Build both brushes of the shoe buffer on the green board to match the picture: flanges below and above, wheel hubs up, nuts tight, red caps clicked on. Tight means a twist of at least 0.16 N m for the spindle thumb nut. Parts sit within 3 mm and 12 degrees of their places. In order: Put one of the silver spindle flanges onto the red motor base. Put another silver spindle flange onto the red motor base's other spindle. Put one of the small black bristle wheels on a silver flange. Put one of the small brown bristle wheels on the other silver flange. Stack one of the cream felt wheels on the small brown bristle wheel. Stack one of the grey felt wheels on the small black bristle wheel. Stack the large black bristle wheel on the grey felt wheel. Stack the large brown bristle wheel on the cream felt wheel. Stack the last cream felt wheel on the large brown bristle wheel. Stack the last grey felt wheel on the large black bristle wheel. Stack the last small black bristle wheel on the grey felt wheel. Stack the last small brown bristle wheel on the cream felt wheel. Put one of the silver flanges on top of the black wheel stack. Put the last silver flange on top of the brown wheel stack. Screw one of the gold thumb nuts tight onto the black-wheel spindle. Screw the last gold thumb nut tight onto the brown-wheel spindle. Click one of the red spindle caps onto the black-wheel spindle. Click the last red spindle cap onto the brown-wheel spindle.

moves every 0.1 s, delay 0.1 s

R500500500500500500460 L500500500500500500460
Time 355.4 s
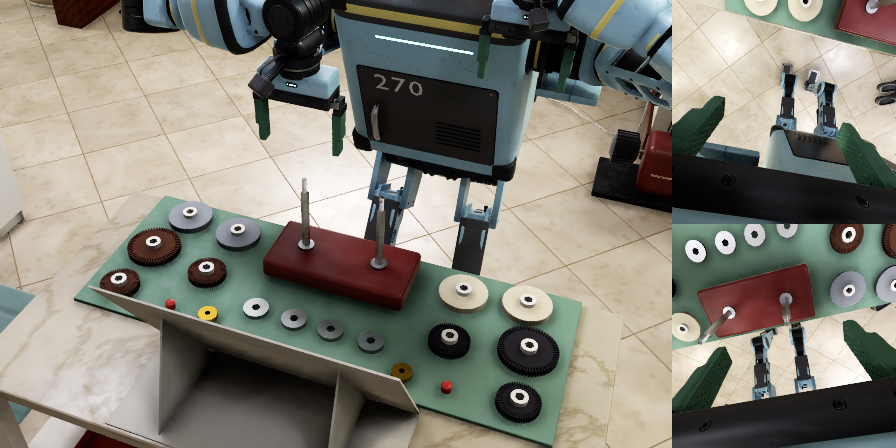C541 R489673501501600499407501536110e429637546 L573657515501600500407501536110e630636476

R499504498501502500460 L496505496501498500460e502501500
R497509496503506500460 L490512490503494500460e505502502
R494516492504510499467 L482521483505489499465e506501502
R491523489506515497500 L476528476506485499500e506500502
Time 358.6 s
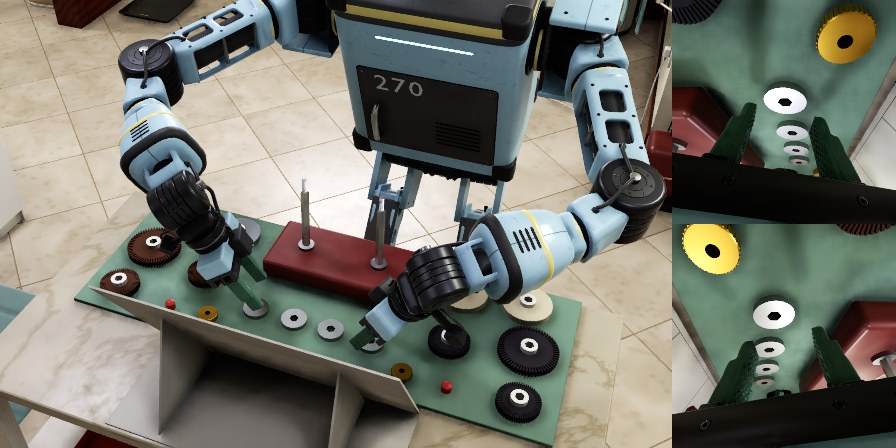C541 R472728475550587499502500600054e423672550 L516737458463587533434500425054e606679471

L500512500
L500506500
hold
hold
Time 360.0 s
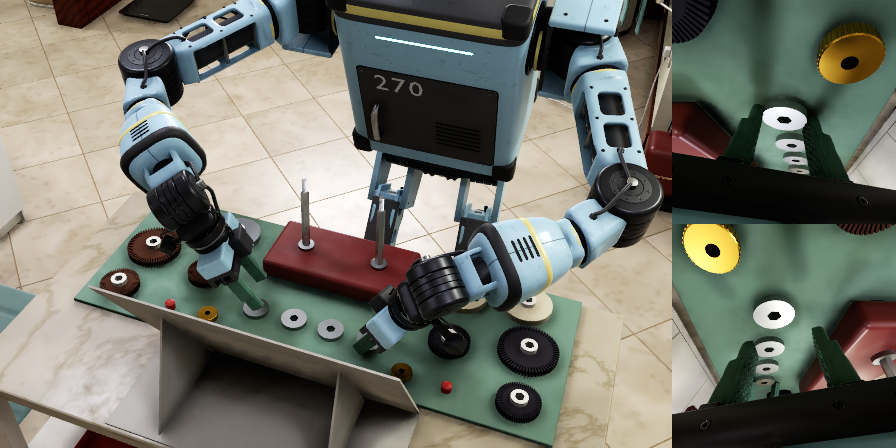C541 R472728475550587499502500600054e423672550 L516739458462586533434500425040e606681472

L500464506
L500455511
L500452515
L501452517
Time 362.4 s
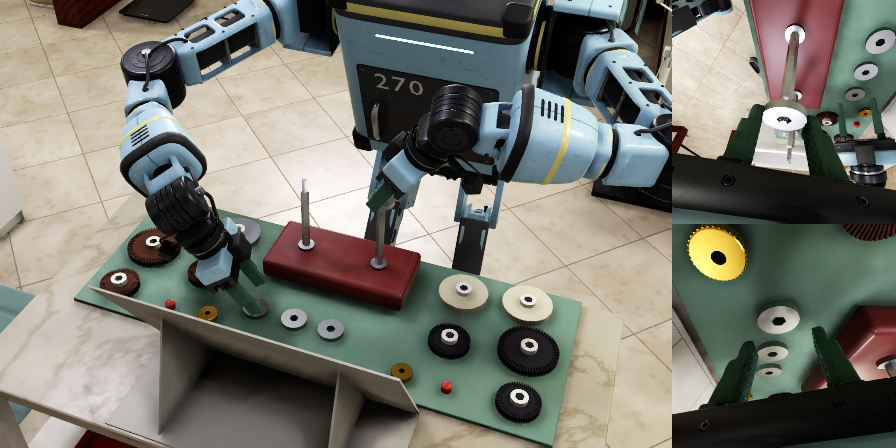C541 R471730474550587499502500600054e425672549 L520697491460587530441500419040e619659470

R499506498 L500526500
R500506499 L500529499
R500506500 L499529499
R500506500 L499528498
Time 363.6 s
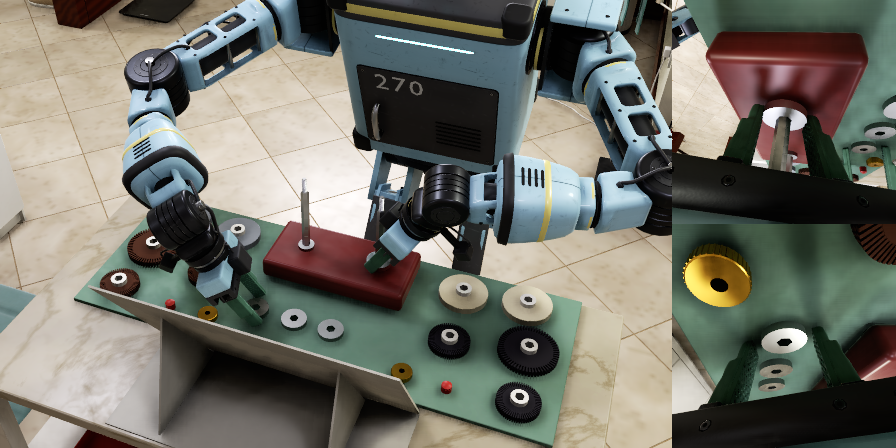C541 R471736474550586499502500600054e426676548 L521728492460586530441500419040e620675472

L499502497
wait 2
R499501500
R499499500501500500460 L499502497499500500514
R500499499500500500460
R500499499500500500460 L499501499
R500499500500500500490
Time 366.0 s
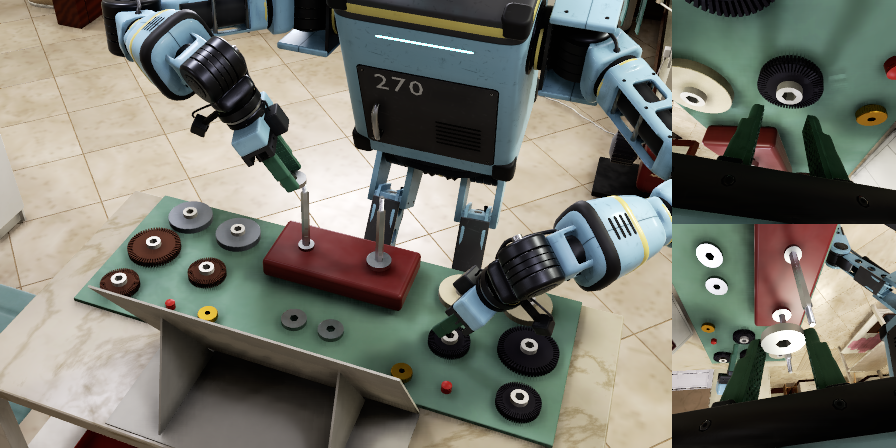C541 R488685497550587499502500600040e417652559 L547731458462586533434500425040e636675476

R506502508
hold
hold
hold
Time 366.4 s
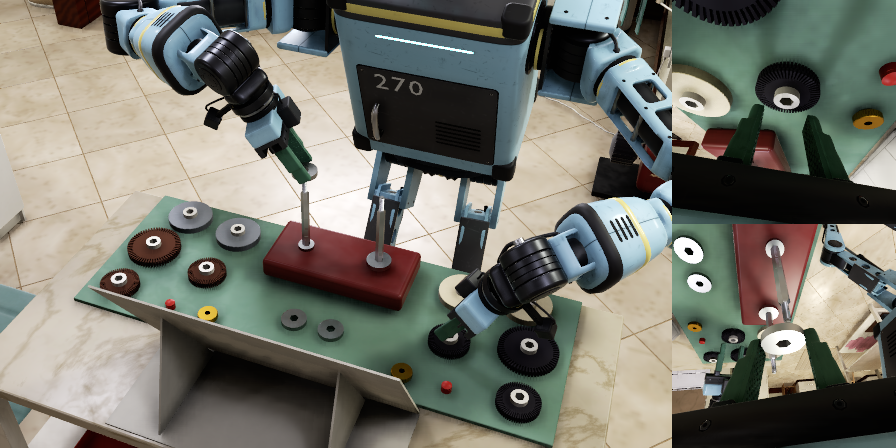C541 R491686501550587499502500600040e416653560 L547732458462586533434500425040e636675476

hold
R500502503500505500500 L500501500499501500500
R499504505499509500500 L500502500
R499505504499507500500 L499502501
R499506502500504500500 L499503501
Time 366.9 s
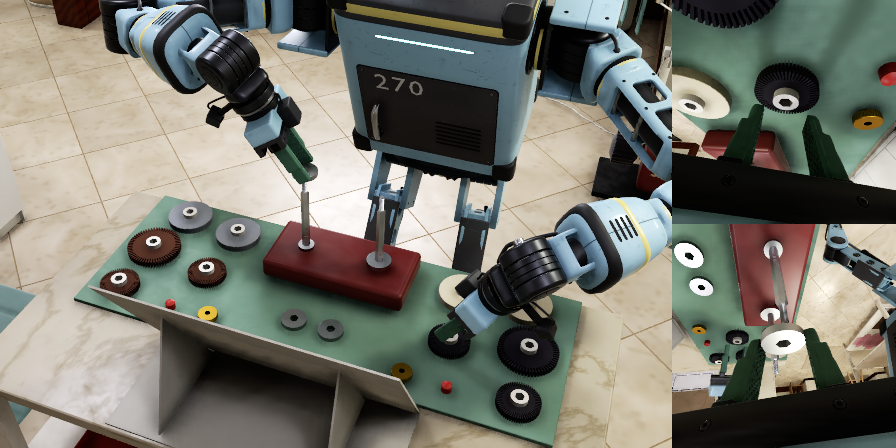C541 R491687502550587496509500600040e415653563 L547732458462587533434500425040e636675476

R500511501 L500504500
R500516500e498503503
R500520500 L500503500
R500523501 L500503500
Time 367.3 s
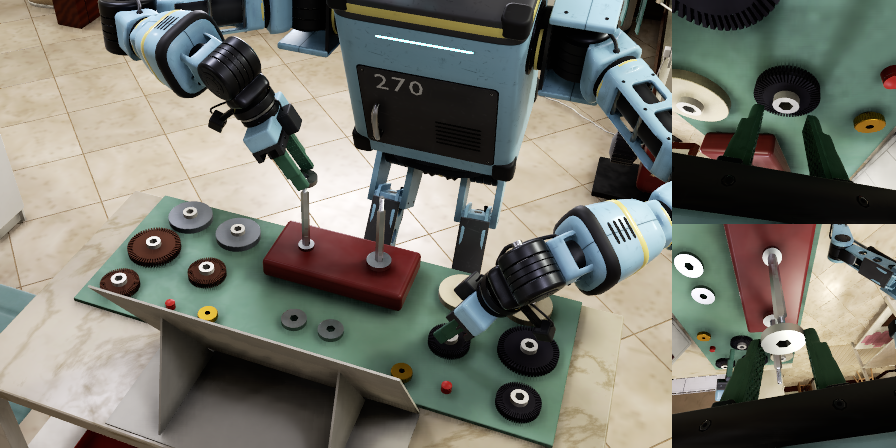C541 R491692503550587494512500599040e414654564 L547733458462587533434500425040e636676476

R500526501 L500503500
R500528500 L500503500
R500529500 L500503500
R500528500 L500503500
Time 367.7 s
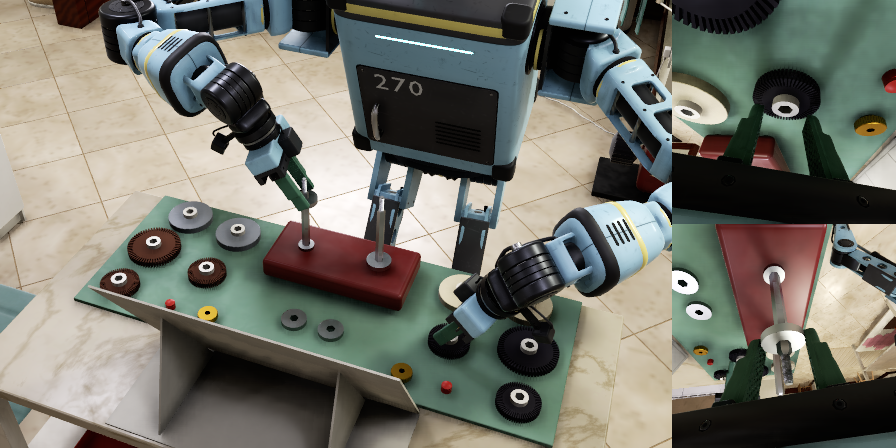C541 R491703503550587494512500599040e414659565 L547734458462587533434500425040e635676476

R500528501 L500503500
R500529501 L500503500
R500529501e501510500 L500502500
R501527501e501508499 L500502500
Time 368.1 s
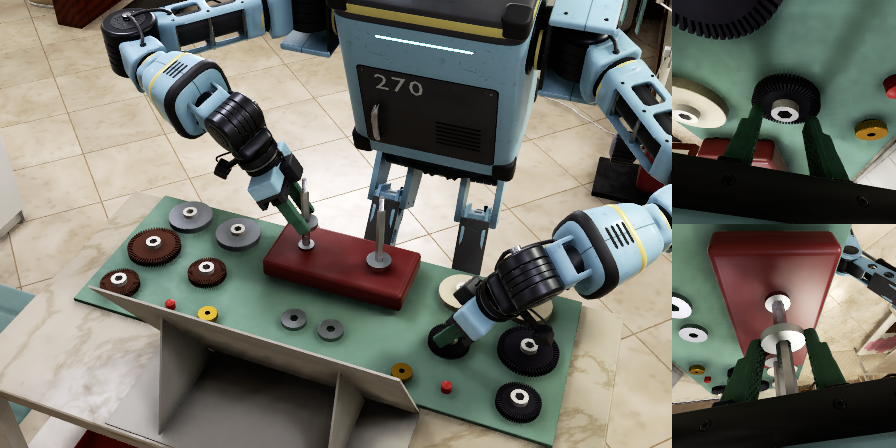C541 R491715503550587494512500599040e414665565 L547736458462587533434500425040e635677476

R501519501
R501511501 L500501500
hold
hold
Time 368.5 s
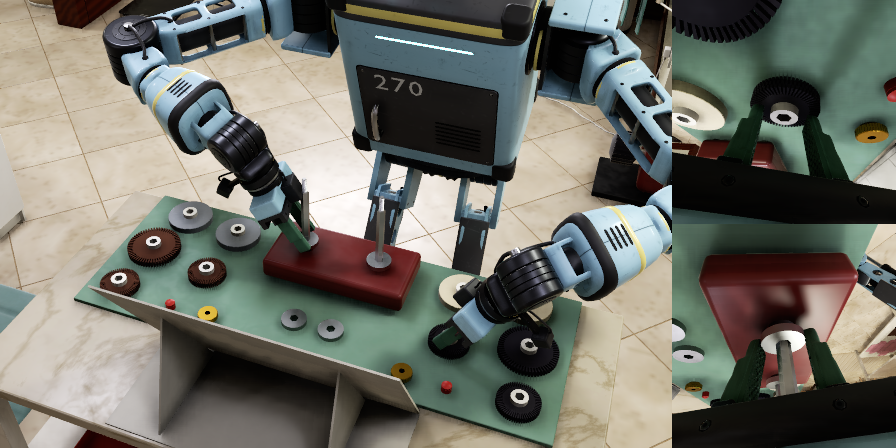C541 R491724503549587493512500599040e414668565 L547736458462587533434500425040e635677476

R501500501500500500514 L500500501500500500460
hold
hold
hold
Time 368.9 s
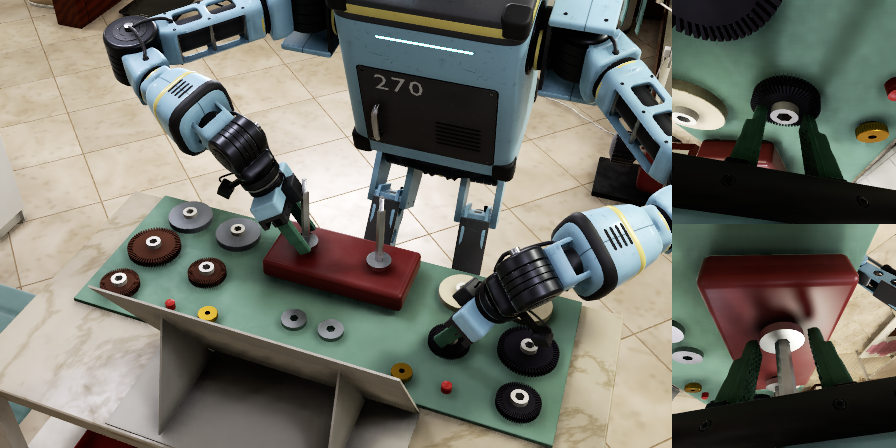C541 R491724503549587493513501599053e414668565 L547736458462587533434500425026e635677476

hold
hold
hold
R495493500501499500500 L500489500
R490486500 L499475502
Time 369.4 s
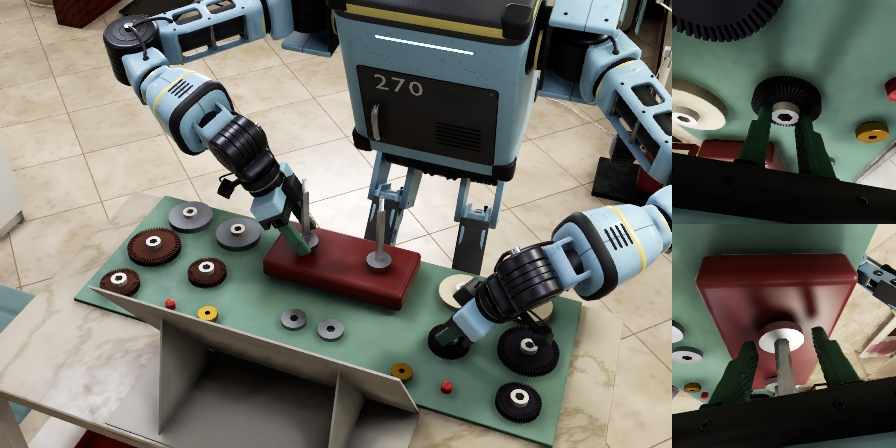C541 R491724503550587494512500599054e414668565 L547736458463587533434500425024e635677476

R485486499500499500500 L494462508500500499500
R479492498500498500486 L489454515
R468499495500498500500 L486451518501500500500e496478496
R459505492500497500500 L485452520e495477496
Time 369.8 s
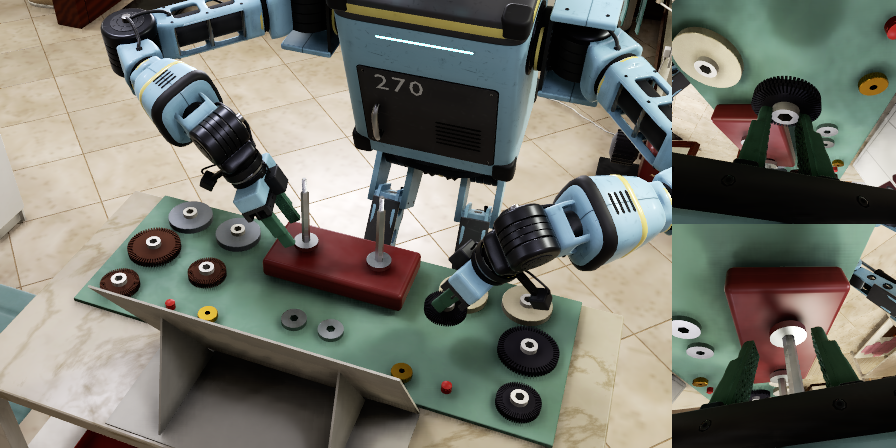C541 R483719502550587495510500600045e413666568 L544718462463587532434500425024e635671475

R456509491500497500500 L483453522
R457511491500497500500 L482455524500499500500
R457511491500497500500 L480457525
R458512491 L478461527
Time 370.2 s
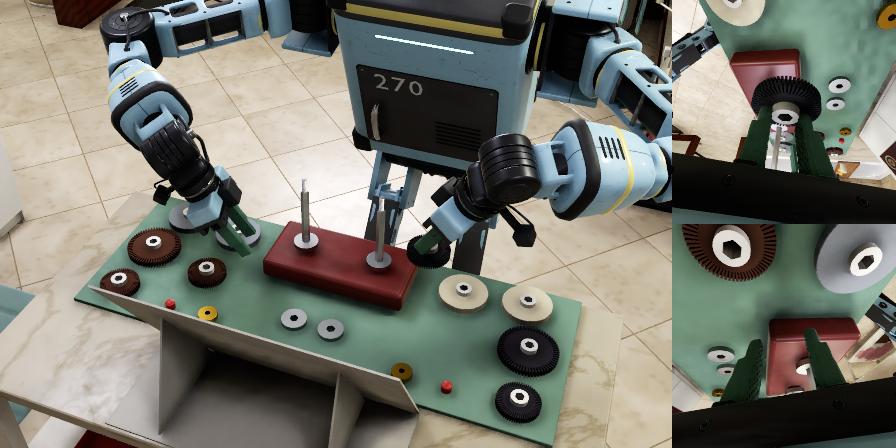C541 R464723498550586497505500600040e411668572 L536698472462587532435500424024e632662473

R465511492500498500500 L475469530501500500500
R473508494 L474479532
R484505496500499501500 L476492530e479489497
R492503498 L479501525e482493498
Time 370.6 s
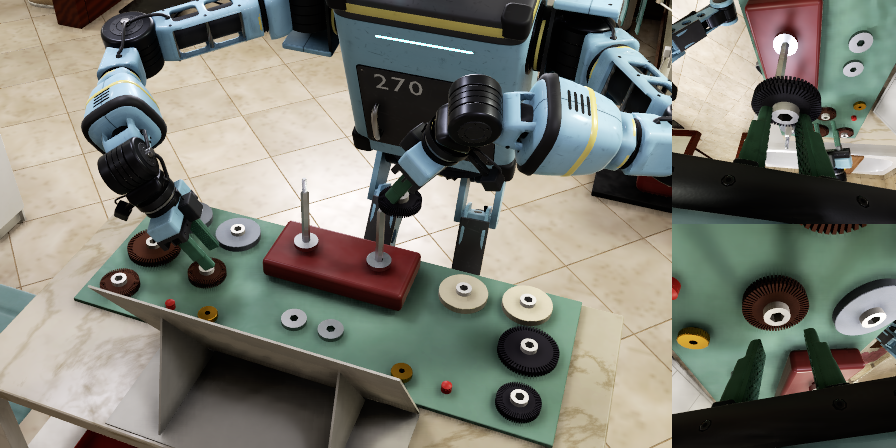C541 R449727495551586498503500600040e412670572 L525686485462587532435500424024e622655471

L487503516e487499498
R499501500e499498500 L494503508
L498501503
R500498499500500500500 L499499501500500500500
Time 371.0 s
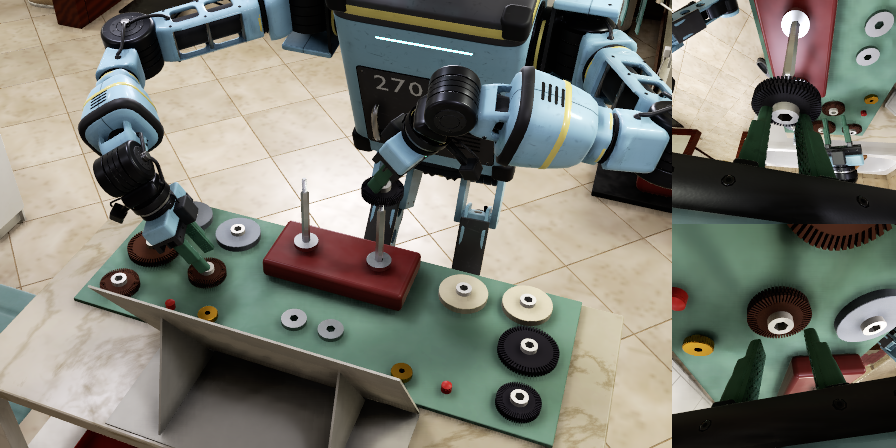C541 R448728495550587499502500600040e412670571 L520687491462587532435500424024e617653470

hold
hold
R500502500 L501504500
R501503500 L501508501
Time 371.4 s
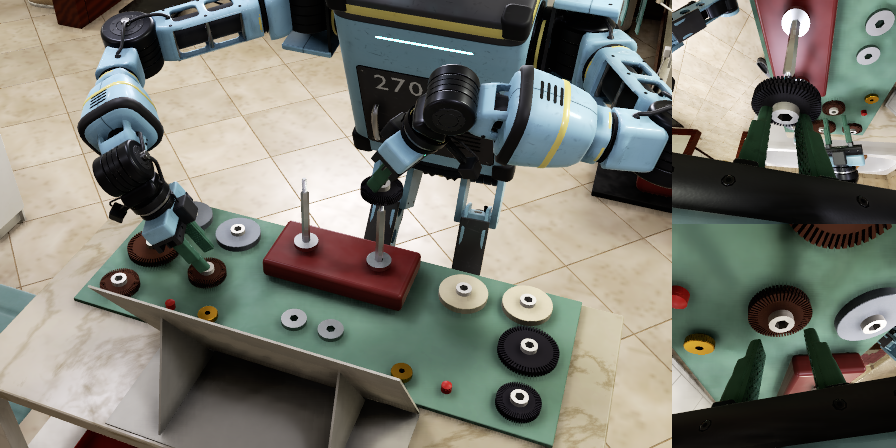C541 R448727495550587499502500600040e412669571 L520687491462587532435500424024e616653470

R501504500 L501512501
R500504500 L500515500
R500504500 L500520499
R500504500 L500524499
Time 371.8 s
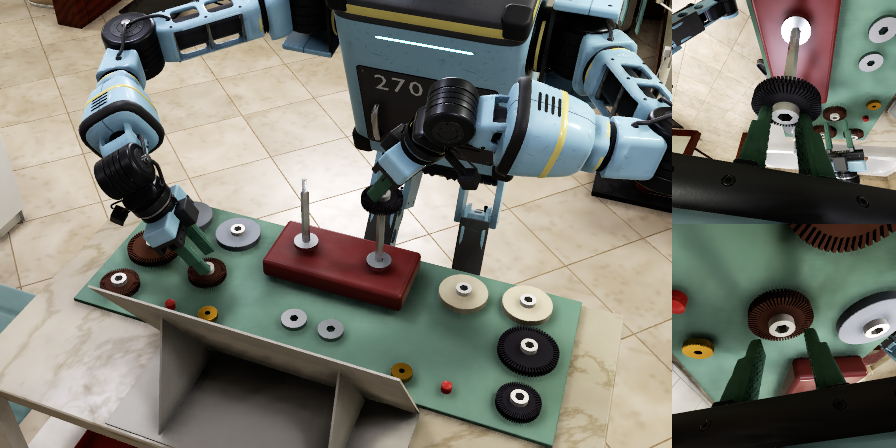C541 R448729495550587499502500600040e412670571 L520693492462587533435500424024e617656470

R500505501 L500529500
R500504501 L500534499
R500504500 L500535499
R500504499 L499535498
